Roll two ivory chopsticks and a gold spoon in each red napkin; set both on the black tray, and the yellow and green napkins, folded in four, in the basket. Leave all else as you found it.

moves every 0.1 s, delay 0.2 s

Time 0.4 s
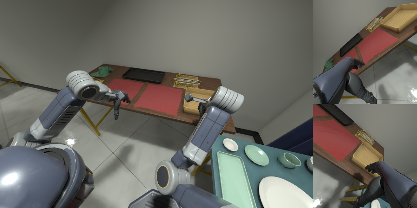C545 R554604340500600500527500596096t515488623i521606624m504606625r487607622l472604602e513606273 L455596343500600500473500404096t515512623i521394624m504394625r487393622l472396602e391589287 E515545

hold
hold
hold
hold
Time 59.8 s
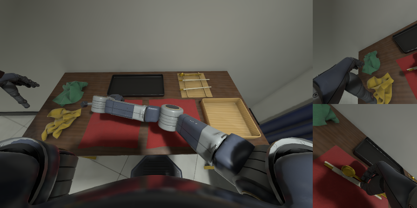C558 R437648339500600500496500600003t516540624i521557625m505558625r487559621l472555609e516598296 L365592321500600500529500404096t515512623i521394624m504394625r487393622l472396602e381587235 E500557

R501503499
R501501499
hold
hold
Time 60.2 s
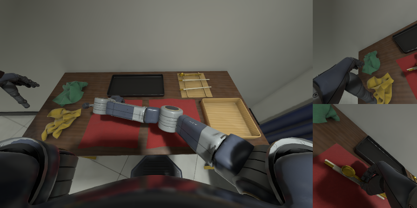C558 R436651339499600500496500600003t516540624i521557625m505558625r487559621l472555609e516599296 L365592321500600500529500404096t515512623i521394624m504394625r487393622l472396602e381587235 E500557

hold
hold
R502499499
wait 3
R501500499
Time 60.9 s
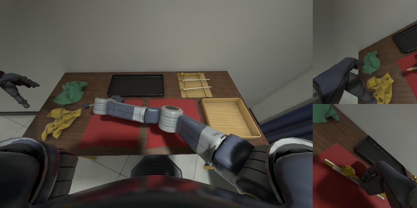C558 R437652339499600500496500600003t516540624i521557625m505558625r487559621l472555609e516599296 L365592321500600500530500404096t515512623i521394624m504394625r487393622l472396602e381587235 E500557

R501501498t501511496m500497499r500499500
R501502498
R501502498
hold
hold
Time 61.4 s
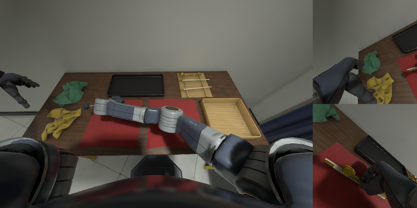C558 R437653339499600500496500600003t516540624i521557625m504558625r487559621l472555609e516599295 L365592321500600500529500404096t515512623i521394624m504394625r487393622l472396602e381587235 E500557

hold
Rt501508497i500493497m500498499
Rt500503499i500498499m500499500
Rt500499500i500501500m500501500r500501500l500501500
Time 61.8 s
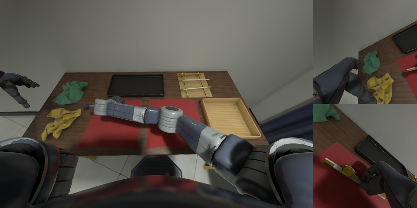C558 R437653339499600500496500600003t516540624i521557625m504558625r487559621l472555609e516600295 L365592321500600500529500404096t515512623i521394624m504394625r487393622l472396602e381587235 E500557

Rt500498500i500502500m500502500r500503500l500503500
Rt500497500i500503500m500504500r500504500l500504500
Rt500496500i500504500m500504500r500505500l500505500
Rt500490500i500506500m500505500r500505500l500510500
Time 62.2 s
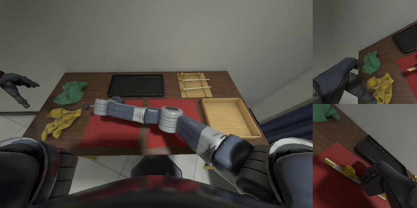C558 R437653339499600500496500600007t516538624i521560625m504560625r487561621l472557609e516599295 L365592321500600500529500404096t515512623i521394624m504394625r487393622l472396602e381587235 E500557

hold
Rt499495501l500506500
hold
hold
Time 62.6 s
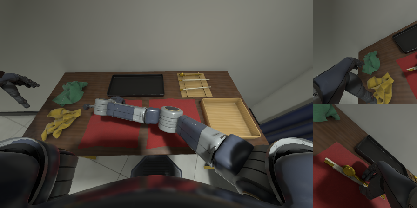C558 R437653339499600500496500600021t516530624i521565625m504565625r487566621l472566609e516600295 L365592321500600500529500404096t515512623i521394624m504394625r487393622l472396602e381587235 E500557

Rl500501500
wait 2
R502493500t500498500i500502500m500502500r500502500l500502500
R503485500t500496500i500503500m500504500r500503500l500503500e502494506
R504478500t500495500i500504500m500505500r500505500l500505500
R505475501t500497500m500503500r500503500l500503500
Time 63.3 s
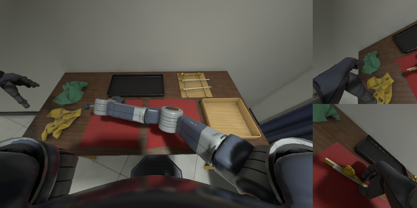C558 R437653339500600500496500600023t515528625i521566625m504565625r487566621l472568609e516599296 L365592321500600500530500404096t515512623i521394624m504394625r487393622l472396602e381587235 E500557

R504477501t500496500i500504500m500503500r500504500l500504500
R503482500
R503490499m500502500
hold
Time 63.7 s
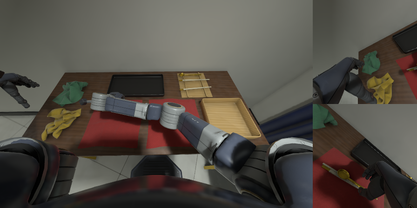C558 R438642340499600500496500600033t515523625i521571625m504571625r487572621l472574609e518597299 L365592321500600500529500404096t515512623i521394624m504394625r487393622l472396602e381587235 E500557

hold
hold
R506498501t500499500i500501500m500501500r500501500l500501500
R513496504t500497500i500503500m500503500r500503500l500503500
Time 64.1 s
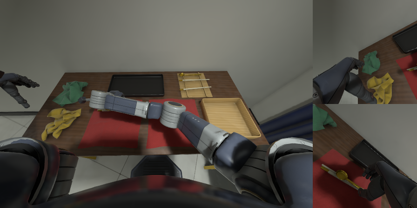C558 R439640340499600500496500600037t515521625i521573625m504573625r487573622l472575609e518596299 L365592321500600500530500404096t515512623i521394624m504394625r487393622l472396602e381587235 E500557

R524494508
R533492511t500497500i500503500m500503500r500503500l500503500
R541490514t500496500i500504500m500504500r500504500l500504500
R545490516i500503500m500503500r500503500e537507509
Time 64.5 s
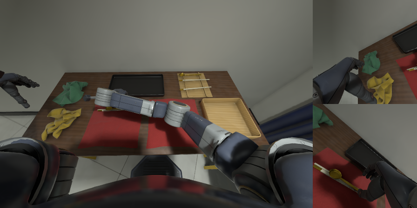C558 R446638343499600500496500600042t514518625i521576625m504575625r487576622l472578609e523598301 L365592321500600500529500404096t515512623i521394624m504394625r487393622l472396602e381587235 E500557

R548490518t501494500i500505500m500506500r500506500l501505500
R550491518t501497500i500502500m500503500r500503500l501502500
R549494518t500494500i500506500m500506500r500506500l501502500
R546496517t500497500i500503500m500503500r500503500l500503500
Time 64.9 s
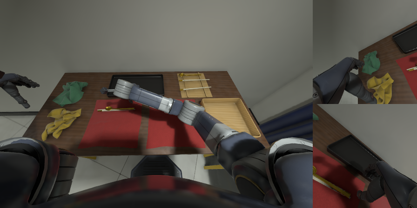C558 R465634350499600500496500600053t515513625i521581626m504581625r487582622l472584609e539603304 L365592321500600500529500404096t515512623i521394624m504394625r487393622l472396602e380587235 E500557

R544498516t500494500i500506500m500505500r500505500l500506500e532505498
R544499516
R545500517t500494500i500505500m500505500r500505500
R546500518i500504500m500504500r500504500l500503499
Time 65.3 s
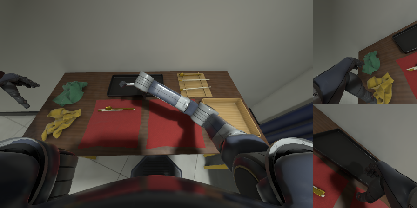C558 R485633358499600500496500600064t515508625i521586626m504586625r487587622l473589609e555606303 L364592321500600500529500404096t515512623i521394624m504394625r487393622l472396602e380587235 E500557

R548500519t500495500i500505500m500505500r501505500l500505498
R549501519t500495500i500505500m500505500r501505500l500505498e527501492
R549501520m500504500r500504500l500504498
R550501520t500496500i500504500m500505500r500504500l499505498
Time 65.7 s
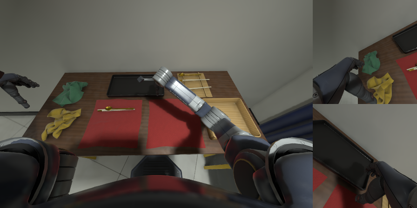C558 R505633366499600500496500600076t515502625i521592626m504592625r488593622l473593608e567609299 L364592321500600500529500404096t515512623i521394624m504394625r487393622l472396602e380587235 E500557

R550501520r500503500
R549501519t500496500i500504500m500504500r500504500l499505498
R547501519e519495495
R545502518t500496500i499503500m500503500r500504500l500503498
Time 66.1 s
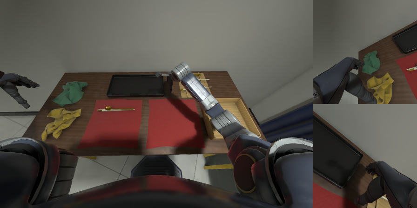C558 R526634376499600500496500600086t515497625i521597626m504597625r488597622l472597606e577610295 L364592321500600500529500404096t515512623i521394624m504394625r487393622l472396602e380587234 E500557

R543502517
R541503516t500498500i500502500m500503500r500503500l500503498
R539502515t500499500
R535502513t500498500i500502500m500503500r500502500l499505498
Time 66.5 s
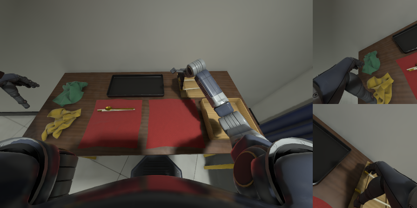C558 R546635384499600500496500600094t515492624i521601626m504601626r488602622l473598606e584608293 L364592321500600500529500404096t515512623i521394624m504394625r487393622l472396602e380587234 E500557

R530503511
R526503509t500498499i500502499r500502500
R524504508e507494501
R522506507t500498500i500504499m500502500r500502500l500501499
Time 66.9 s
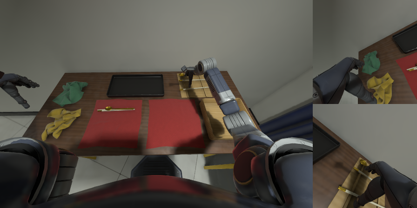C558 R560637390499600500496500600096t515491624i521602626m504604626r487604622l472602603e588606293 L364592321500600500530500404096t515512623i521394624m504394625r487393622l472396602e380587234 E500557

R520510506500499500500r500501500
R519511506t500499500r500501500l500502499
R517511505l501499501
R514510504l501500500
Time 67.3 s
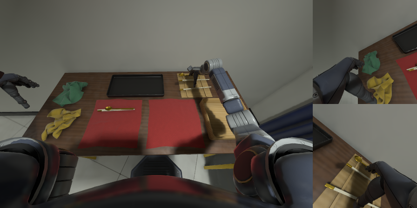C558 R569640393499600499495501600096t515489623i521603625m504605626r487606622l472603602e590604293 L364592321500600500529500404096t515512623i521394624m504394625r487393622l472396602e380587234 E500557

R510508502
R506506501l500501499
R504503500l499502499
hold
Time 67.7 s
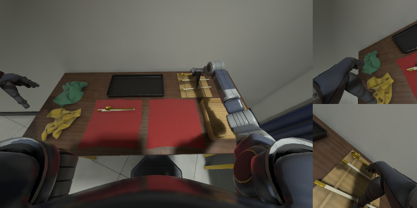C558 R574644395499600500495500600096t515488623i521604625m504606626r487607622l473602603e590604293 L364592321500600500529500404096t515512623i521394624m504394625r487393622l472396602e380587234 E500557

hold
R500500499499500499500
R500502500498499499500
R500505501496499500500
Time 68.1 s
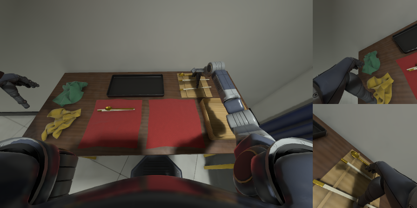C558 R575645395499600499495501600096t515488623i521604625m504606626r487607622l472604602e590604293 L364592321500600500529500404096t515512623i521394624m504394625r487393622l472396602e380587234 E500557

R500507502495500500500
R500508503495500500500
R500508502495500500500
R500507501496500500500
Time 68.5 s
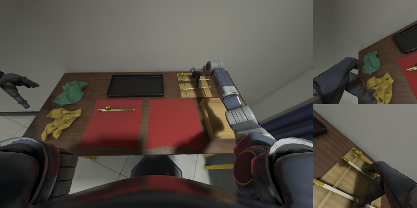C558 R574648396500600493494507600096t515488623i521604625m504606626r487607622l472604602e589602296 L364592321500600500530500404096t515512623i521394624m504394625r487393622l472396602e380587234 E500557

R500505500498499500500
R501505498501499500500
R501504495504499500500
R501504492505499500500
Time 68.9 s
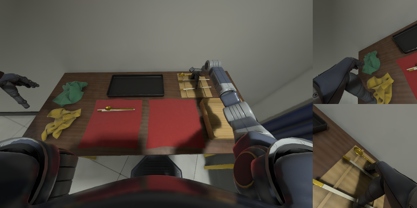C558 R574651396500599488493512599096t515488623i521604625m504606626r487607622l472604602e587599299 L364592321500600500530500404096t515512623i521394624m504394625r487393622l472396602e380587234 E500557

R501504491506499501500
R501503492506499501500
R500502493504499500500
R500501496502500500500
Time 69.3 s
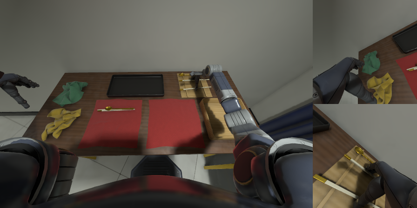C558 R574652394500600497492503600096t515488623i521604625m504607625r487607622l472604602e588604294 L364592321500600500529500404096t515512623i521394624m504394625r487393622l472396602e380587234 E500557

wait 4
R500500499m500499500
R500501499
hold
hold
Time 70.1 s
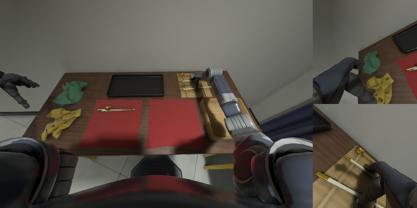C558 R574653393500600500492500600096t515488623i521604625m504607625r487607622l472604602e589607291 L364592321500600500530500404096t515512623i521394624m504394625r487393622l472396602e380587234 E500557

R501500498t500502500i500499500m500499500r500497500l500498501
R501500497t500507502i500496501m500497500r500495500l500496502
R500500496t500513503i500493502m500493501
R500500496i500496501r500495500l500497502
R501500496t500510502i500496501m500494501
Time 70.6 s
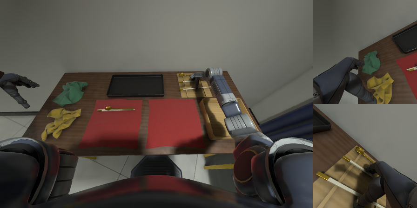C558 R574653393500600500492500600096t515491624i521600626m504606625r487603622l472602604e589607290 L364592321500600500529500404096t515512623i521394624m504394625r487393622l472396602e380587234 E500557

R501501496t500508501i500497500r500495500l500497502
R501501497500499500500
R501501497t501505501i500498500m500497500l500498501
R501501497i500498500m500497500r500498500l501498501
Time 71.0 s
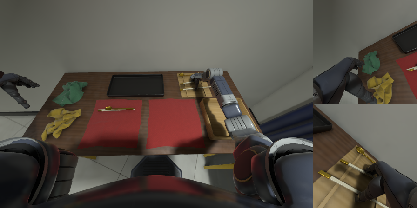C558 R574652392500600500492500600079t515504627i521593628m504600626r487598622l472599605e589608289 L364592321500600500530500404096t515512623i521394624m504394625r487393622l472396602e380587235 E500557

R501501497t500504500
R501501497e503499499
R500502496
Rt500502500m500499500r500499500
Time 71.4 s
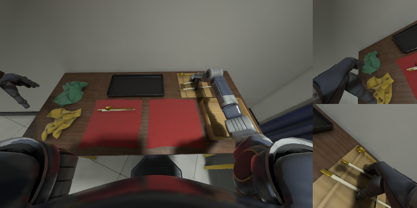C558 R574652391500600500491500600072t515507627i520591627m504597626r488595622l472596607e590609289 L364592321500600500529500404096t515512623i521394624m504394625r487393622l472396602e380587235 E500557

R501502497t501502500i500499500m500498500l500499500
R501502496r500499500
R501502496r500499500
R500502496t501501499i500499499r500499500
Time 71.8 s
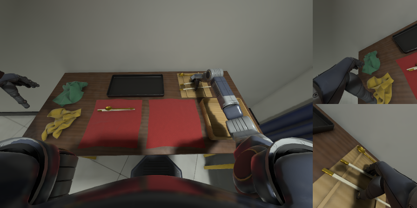C558 R574652390500600500491500600069t514510627i520590627m504596626r488594622l473595607e591608288 L364592321500600500530500404096t515512623i521394624m504394625r487393622l472396602e380587235 E500557

R500502496500499500500t501496499i500501499r500499500l500499501
R501502496t501499499i500499499m500498499r500498500
R501502496t501497499m500497499r500496500l500497502
Rt500504500i500495500m500495500r500496500l500496501
